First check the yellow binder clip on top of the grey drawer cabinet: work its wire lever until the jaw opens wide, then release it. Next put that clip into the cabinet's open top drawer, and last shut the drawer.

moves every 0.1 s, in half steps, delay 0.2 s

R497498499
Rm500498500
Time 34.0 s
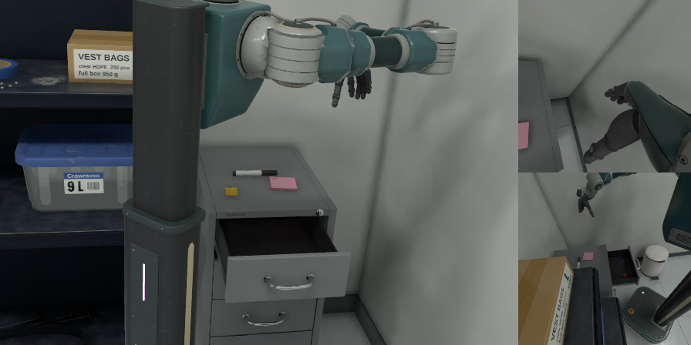C524 R568629677500600500554500584096t515488623i521606624m504606625r487607622l472604602e592571582

Ri498500500m500481499r500489501l500498501
Ri496500500m500456485r500458494l502476507
Ri495500500m502445462r502437467l506446496
Rm502459456r503450448l507439468
Ri498500500m502483469l505462455
Rl501489465
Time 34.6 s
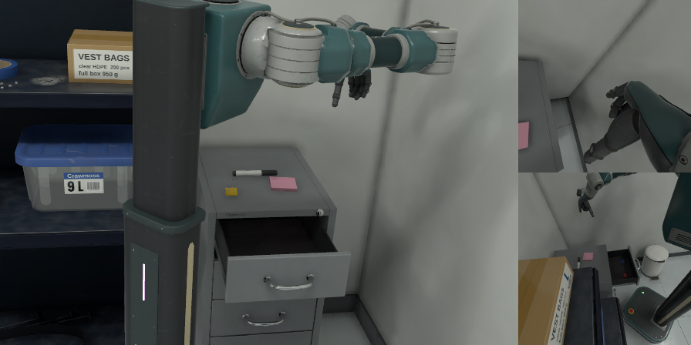C524 R568629677500600500555500584076t515488623i517605624m505552599r488550602l476562605e592571582

Rm500499494l500500486
Rt504500500i502500500m500497497r500498496l501499496
Rt520513501i506499501m499498491r500499491l501500492
Rt520522502i506486504m499499491r500499491
Rt516539501i505482504m500499491r500499492l500500494
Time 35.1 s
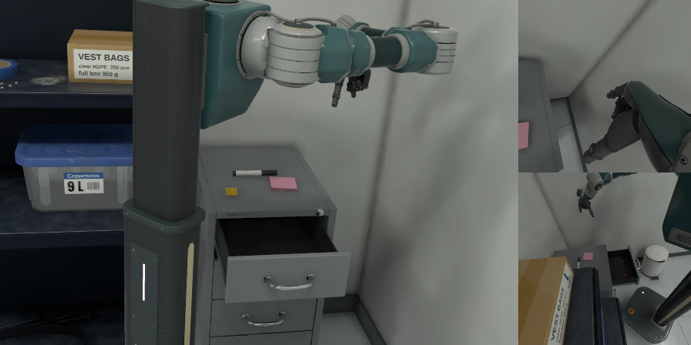C524 R568629677500600500555500584070t518488623i517605624m506542575r490539569l479537562e592571582

Rt509540497i504482504m500499494l500500498
Rt505541490i502482501m500499497
Rt503539485i501482500
Rt502527487i499482499
Rt503515491i499482497
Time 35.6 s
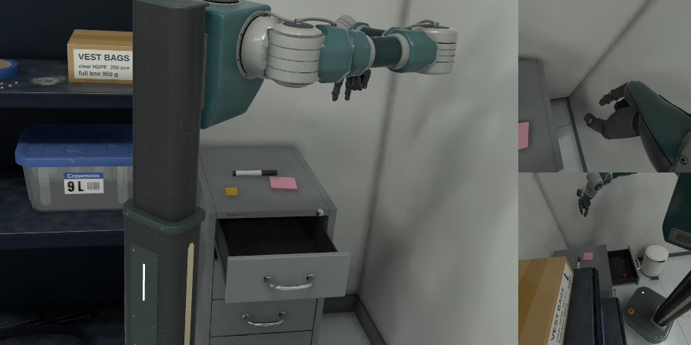C524 R568629677500600500555500584002t540543619i524579629m505541564r490537559l479538554e592571582

Ri498483496
Rt503502498i498483495
Rt503501499i498484494
Ri498488494
hold
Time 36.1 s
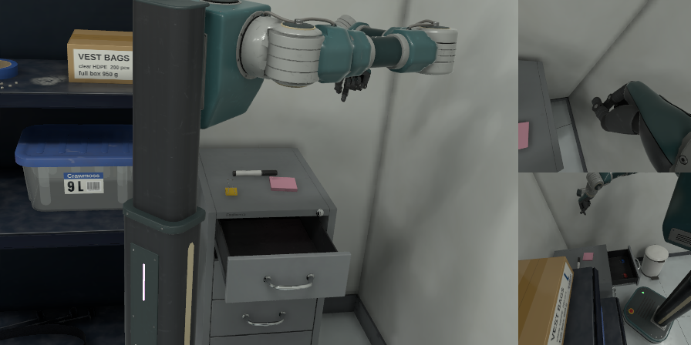C524 R568629677500600500555500584000t545565608i522548623m505540564r490537559l479538554e592571582

Ri499496497
Ri500496496
R496500500t499500500
R495498498i499497496
Ri498497496
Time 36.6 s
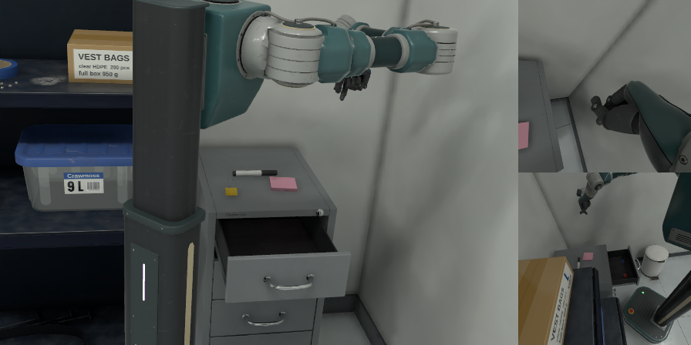C524 R568629677500600500555500584000t546565608i520539616m505540564r490537559l479538554e592571582

R496498500i499497496
Rt499500501i499497496
Ri500498496
R493502499t499500500i500498496
R476516495502498499500t499500500i501498496
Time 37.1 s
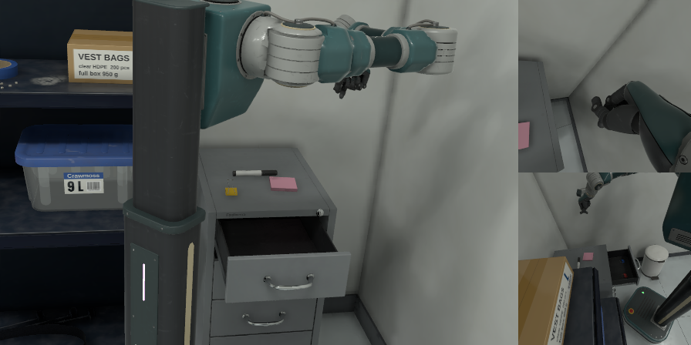C524 R567629677500600500555500584000t544565608i518534609m505540564r490537559l479538554e592571582

R457534490502496499500i501498495
R433552485502494499500t499500500i500498495
R417562483502494499500i500498495
R409570480503492497500i500499495
R409572480504492498500t501499500i500499495
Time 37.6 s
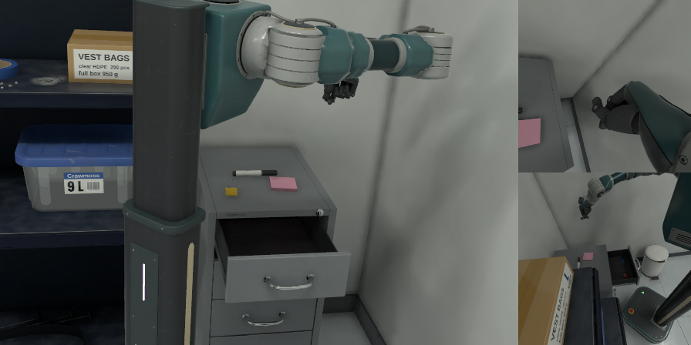C524 R558637675500600501552499585000t543565608i519531602m505540564r490537559l479538554e591574584

R409572480504492498500t504500499i499499495
R410572482502492499500t506500498i500499495
R410572482502492499500t506500498i500499495
R410572482504492498500t505500498i500500495
R409572480504492498500t505500498i500500495
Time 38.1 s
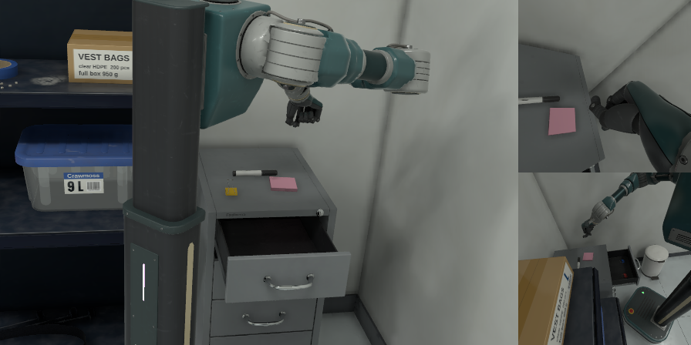C524 R535656671502600503546496589000t548565607i519529594m505540564r490537559l479538554e584586591

R409572480504492498500t504501498i500500495
R408572482504492498500t504501498i500501495
R410572482504492498500t504501498i500501495
R412570483502492499500t504501498i500501496
R421564481502492499500t504501498i500501495
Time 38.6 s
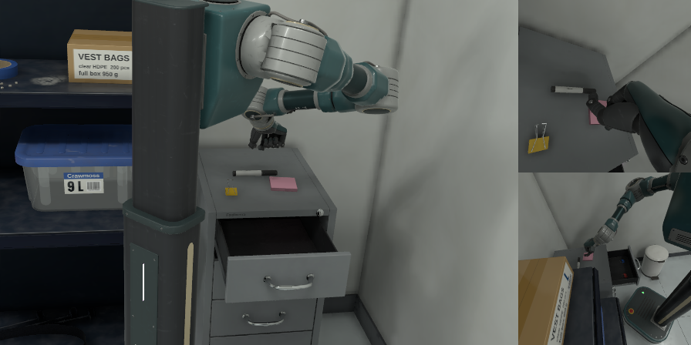C524 R510676666503600507539493592000t555566603i519530584m505540564r490537559l479538554e568603599

R437550485t504501498i500501496e451528517
R457534490502496499500t504501498i500501496e464510517
R479516496502498499500t504501498i501502496e481500512
Rt503501497i500502496
Rt503501497i500502496
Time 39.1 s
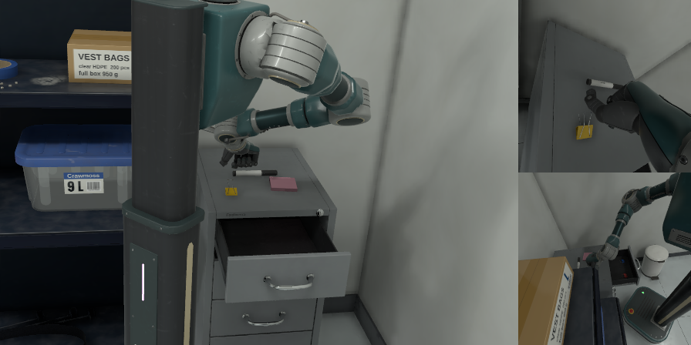C524 R497687663503600508534491593000t561567600i519531578m505540564r490537559l479538554e557609603

Rt503501497i500502496
Rt504501497i501502496
Rt504501497i501502496
R496502500t503501497i500502496
R486516508t503501497i500503497
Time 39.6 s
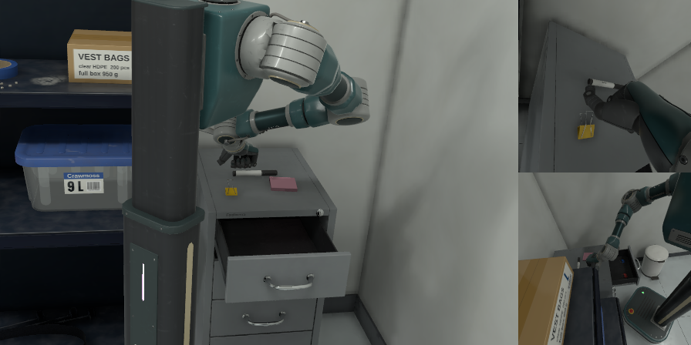C524 R497688663503600508535491593000t567569596i520535571m505540564r490537559l479538554e557609603

R476532515t503501497i500503497
R470542521t502501498i501503497e453516513
R470544521t499500501i501503497e452512514
R477538516t499500500i500503497e461510510
R488532507t502501496i500502498e474510505
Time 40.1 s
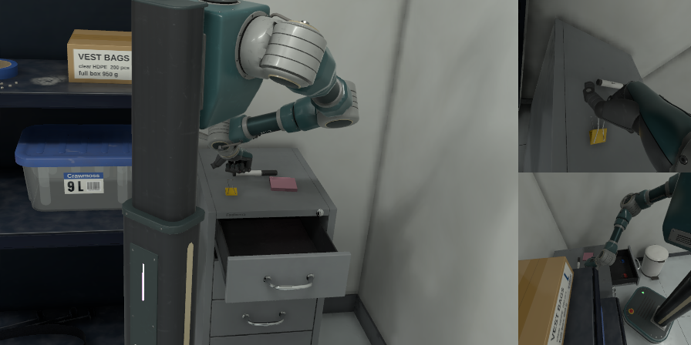C524 R492694667503600508535491593000t571571591i520540566m505540564r490537559l479538554e551612605

R498524501t504503493e486506502
R498522496t503503494e489504500
R498524496e489506500
R498530496t500501498m501499502e488508498
R500530494t500500499m501498502e488510498
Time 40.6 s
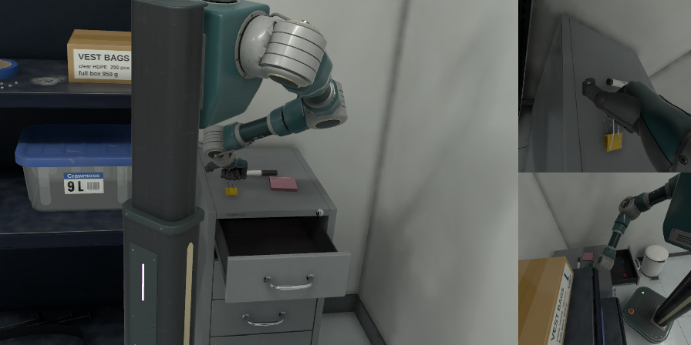C524 R490700669503600509534491593000t574573586i521542563m505541563r490537559l479538554e544613607

R501530491t499500499m501497503e490508498
R501528491t501499501m500497504e490510498
R501526491t502499501m499498504e492510497
R500524489m498500505
Rm498501506
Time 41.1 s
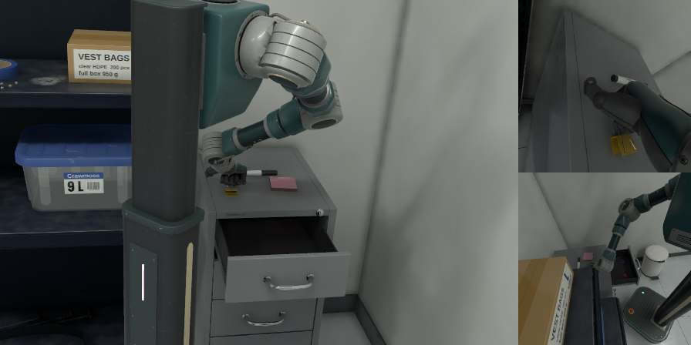C524 R490704669504600509534490593000t574574585i521542563m506539563r490537559l479538554e541614607

Rm499502507
Rm500502508
Rm501502508
R501516493m502501509
R500506496m503500509
R501498497e511506491
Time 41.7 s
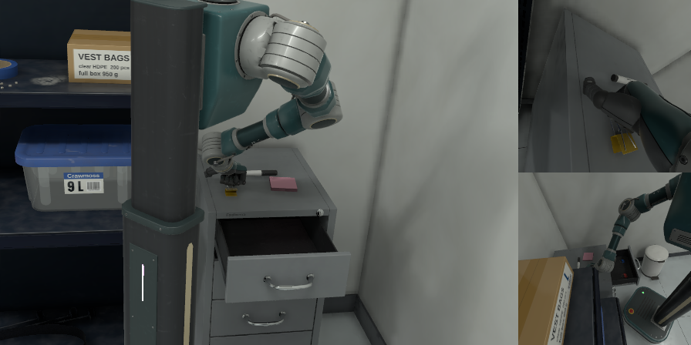C524 R490704669504600509534490593000t575573585i521542563m505541563r490537559l479538554e541614608

R503490497m501499505e517506489
R502486495m498498501e516502491
R503484497m496498497e514498496
R501482497m496499494e514498496
R501478497m496502494e515500494
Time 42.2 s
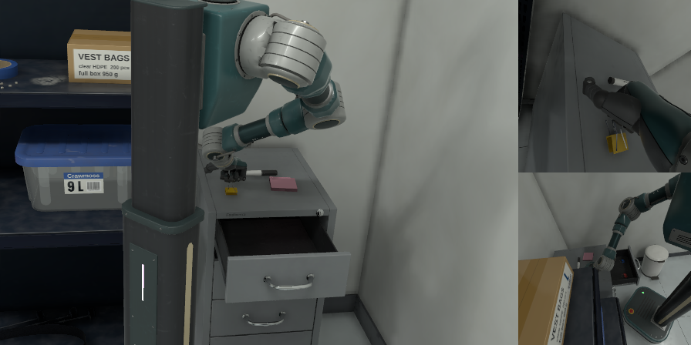C524 R490700668504600509534491593000t575573585i521542563m506539566r490537559l479538554e543613607

R499478498t499501500m499502497e511498495
R499486498m502501501e506498498
Rm503500503
Rt499500499
hold
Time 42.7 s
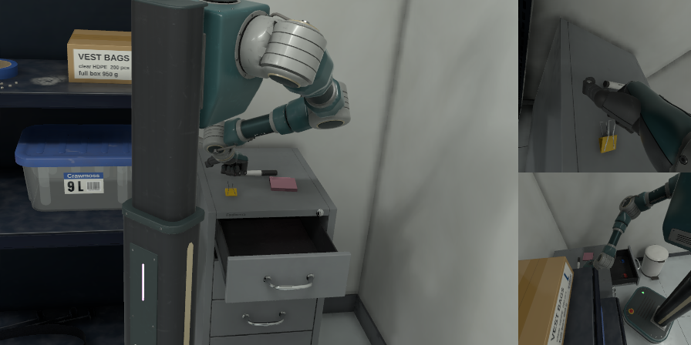C524 R490696668503600508535491593000t574574585i521542563m505540562r490537559l479538554e546613606

hold
Rt499500499
Rt501500501
R502500499t502499501
hold
hold
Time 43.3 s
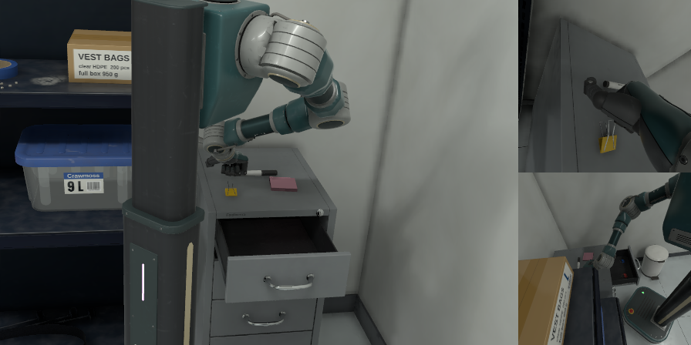C524 R490696668503600508535491593000t573574584i521542563m505540563r490537559l479538554e546613606

hold
R497484499501502502500t498490510i500494514m501502509r500503507l500501504
R497470497502508504500t486472526i500503543
R499466498505518507500t463456535i497530558
R498474496509526511500t444460528i495540544m500502504l500500502e503498501
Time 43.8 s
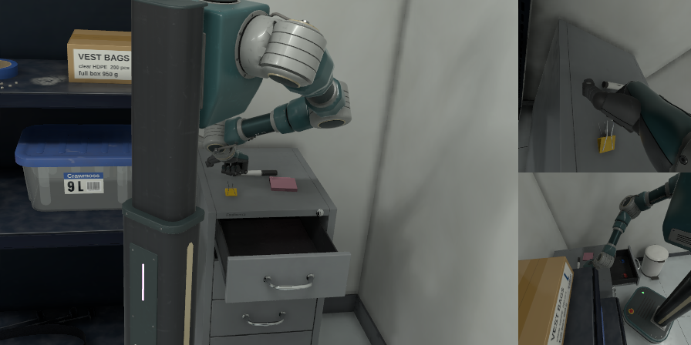C524 R490694668503600508536491593000t574567591i520537572m506541568r490539563l479538557e547612606

R500478494512530512500t455470514i495532518e500494504
R502480490514532513500i497513503e500494504
R505482487513534514500t492492500e499496503
R506486482513534514500e500498500
R506492478512534512500e498500501
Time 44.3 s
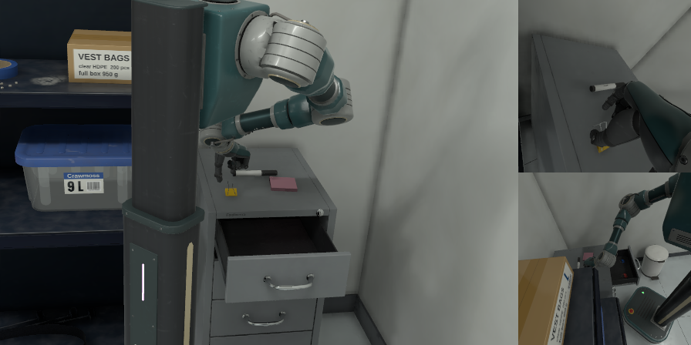C524 R490688667495598518558488581027t517518625i515576626m506543574r490540566l479539559e548611607

R507498475512534512500e497504499
R507502475512534512500e498508496
R508502477513532514500e498510494
R508504477513532514500e498512494
R508504477511534515500e497512493
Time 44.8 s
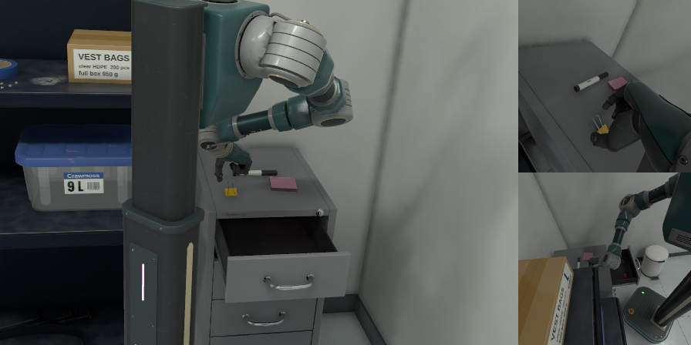C524 R492687662491595530580489559029t516516625i515577626m506543574r490540566l479539559e548612606

R505504476510534513500e494516492
R505504476512534512500e493516490
R505504476512532512500e495518489
R506504478512528512500e498516490
R505504485508522509500e499512492
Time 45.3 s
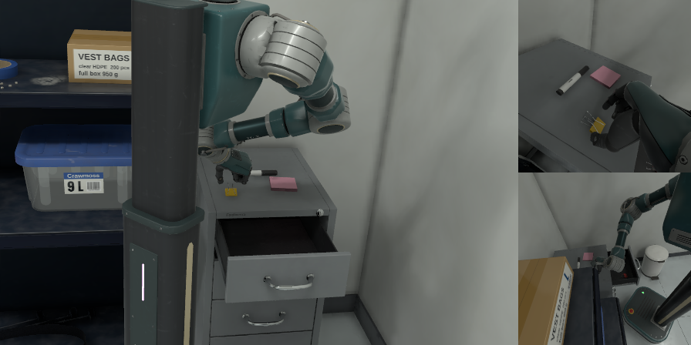C524 R494688657490589544596496529029t516516625i515577626m506543574r490540566l479539559e546616604

R502502490505516507500e498508494
hold
R498500496
hold
hold
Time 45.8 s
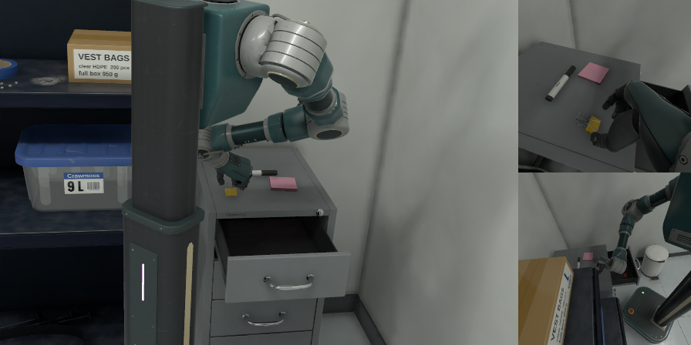C524 R495688654491587549598500518029t516516625i515577626m506543574r490540566l479539559e546618602

R498514505502502499500t500504500i500497500
R498530510t500509499i500492499m500500498r500500499l500501499
R495536513t500504499i500497499m500501500r499500500l500501500
R497532512t500499500i500501500m500500501r500500501e480504504
R497528512m500500501r500500501l500500501
R496522510
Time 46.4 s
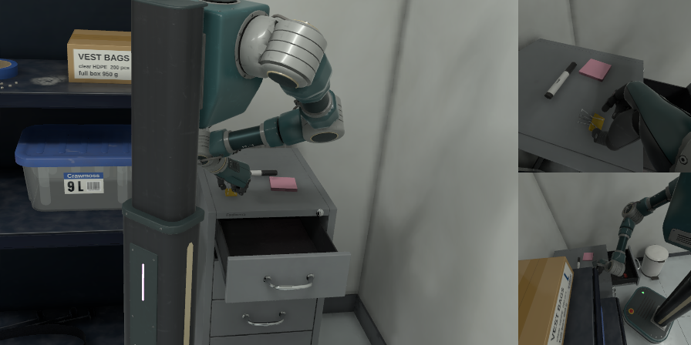C524 R495694657492586550599500517021t516522624i515572625m506544573r490540565l479539559e543620602

R498512505
hold
R500500500t499500500
Rt499500500
hold
Rt500506500i500495500
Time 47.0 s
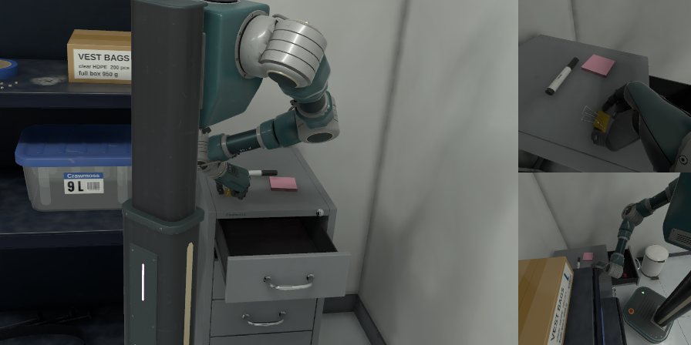C524 R495697658491586550599500517025t515519625i515574625m506543574r490540566l478539560e540620603

hold
Ri500495500
Rt499505500i499495500
Rt499504500
Rt499503499i500497499
Rt500508498i501492498m500500498r500500498l501500498
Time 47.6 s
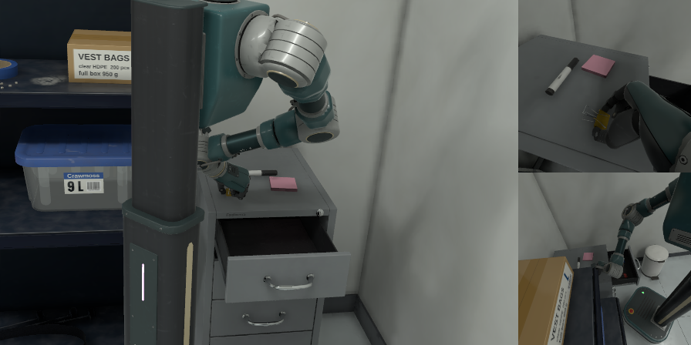C524 R495697659492586550599500517016t516525625i515569626m506543574r490540566l478539560e540620603

Rt501512497i502488497m500500497r500500497
Rt500506499i501494499m500500497l501500497
Rt500504499i501496499m500500497r500500497
Rm500500497r500500497l500500498
Rm500500497r500500497l500500498
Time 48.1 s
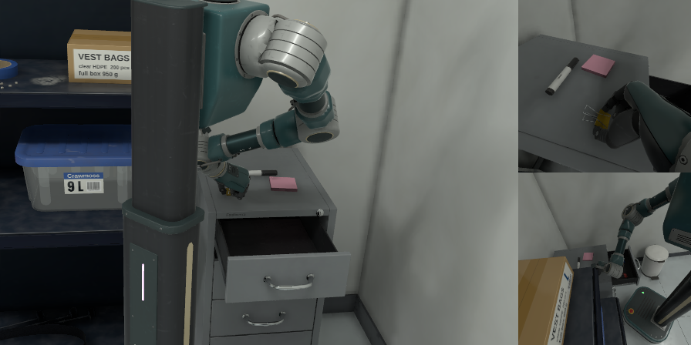C524 R495697658492586550599500517014t516526624i516567625m507544571r490540563l479539557e540620603

Rm500500497r500500497l500500498
R499496498500502500500
R498476496500506500500m500501498r500501498l500501498
R505456491500510500500e514496498
R525446472500514500500e537498489
R550454449500518500500t500505499i500495499m500500499r499501499e555502477
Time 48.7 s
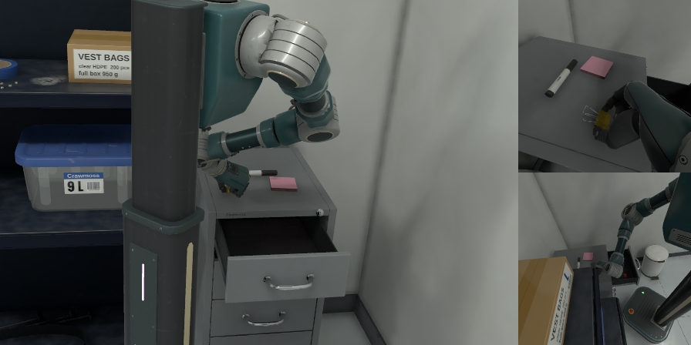C524 R495695658493586550599500514015t516526624i516567625m507544566r490541559l479540554e541620603

R569470432500522500500t500507499i500494499l500501499e563490480
R577488424500522500500t501508498i501492498m500500498r500501499e559474490
R579498421499522498500t501510498i501491498r500501498l500501498e556462498
R579502419499524498500t501511497i501489497e555474486
R578514422499524498500t501512497i501488497m500501499r500501499
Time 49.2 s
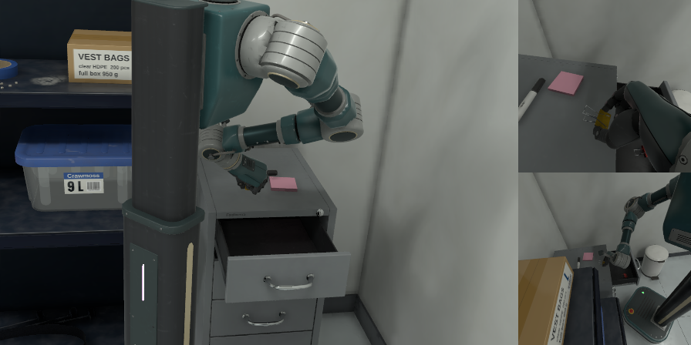C524 R509687644501586550600501498014t516527624i515567625m507545564r490542557l478541552e553617599

R572532428500524500500i502488497
R554562447500522500500t501509498i502490498
R533586471500522500500t501505499i501494499
R511604491499522498500t500503499i500496499m500499500l501500501
R498610505499522498500t500505499i500494498m500499501
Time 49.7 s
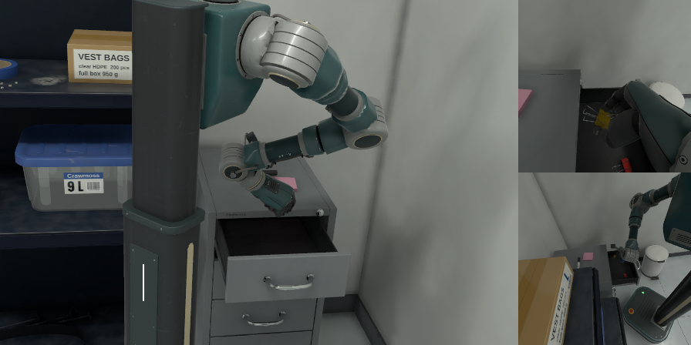C524 R527695627511586549598500478014t516527624i515567625m507545563r490543556l478542551e565617591

R492610508498516501500t500507498i501493498
R495604504498508501500t501509498i502492498m500501500
R498586501t501511498i502491498m500501499l500500499
R497564499500500500500t501512497i502489497
R498546501i501488497
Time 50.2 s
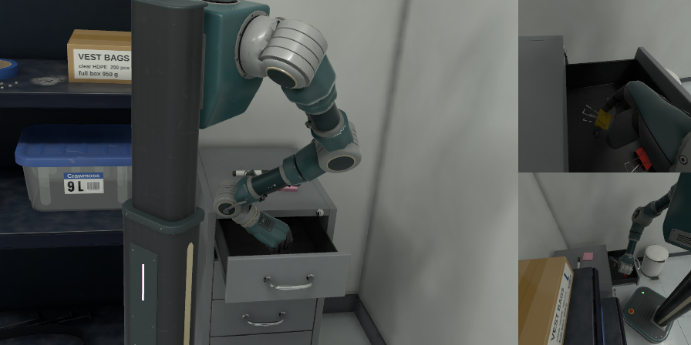C524 R528723628518587547594500465015t516526624i516567625m507545563r490543556l479542552e552630587

R497536499
R499522498
Rt500507498i501492498
Rt500503499i501496499
Rm500499501r500500501l500500501
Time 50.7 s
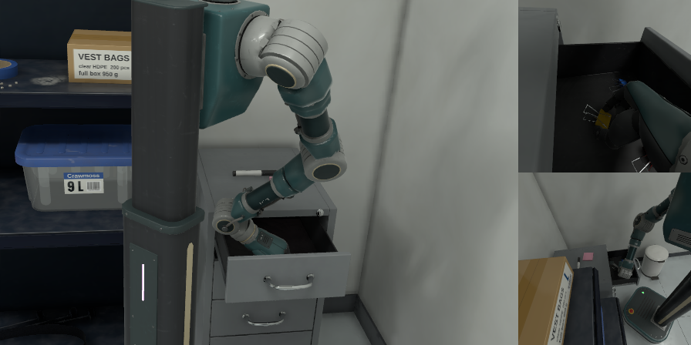C524 R528732628518587547594500465014t516527624i515567625m507545563r490543556l478542551e544635585

Rm500499502
Rt500502500i500498500m500500501
Rt500501500i499500500m500501499r500500499l500500499
Rt500499500i500501500
Rt500499500i500501500
